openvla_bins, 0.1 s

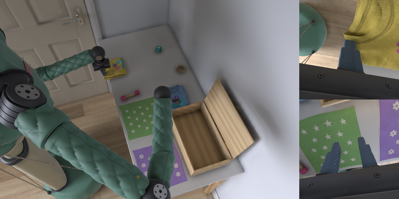R 64 82 1348, 1 51 86, 29 82 -49, 33. L -316 -180 1670, 1 51 86, 95 -26 14, 0. Base. Camera 2155, -1 -51 -86

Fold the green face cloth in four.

128 128 128 128 128 128 77 125 130 128 128 128 128 0 128 128 128
